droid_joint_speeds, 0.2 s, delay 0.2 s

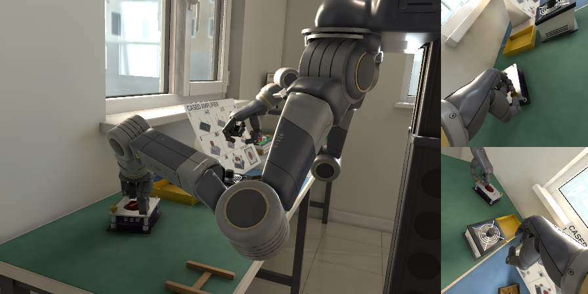R joints 48 22 -55 137 30 -103 0, 370 -124 171, 8 2 -100, 85 52 8, 15, tips 17 26 107, 17 68 108, 6 43 74, -10 40 66, -22 39 60. L joints 66 45 -76 92 73 -73 -45, 475 204 52, 2 -6 -100, -51 86 -6, 3, tips 18 -33 106, 18 -58 108, 6 -45 63, -10 -42 56, -22 -42 51. Torso joints 536. Base. Camera 6 882 386, 38 -90 -21, -92 -40 5

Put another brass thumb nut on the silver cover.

[0.00, 0.00, 0.00, 0.00, 0.00, 0.00, 0.00, 0.85, 0.000, 0.000, 0.000, 0.000, 0.000, 0.000, 0.000, 0.000, 0.000, 0.000, 0.000, 0.000, 0.000, 0.000, 0.000, 0.00, -0.02, -0.01, -0.01, -0.01, 0.01, -0.01, 1.00, 0.000, 0.000, 0.000, 0.000, 0.000, 0.000, 0.000, 0.000, 0.000, 0.000, 0.000, 0.000, 0.000, 0.000, 0.000, 0.000, 0.000, 0.000, 0.00]
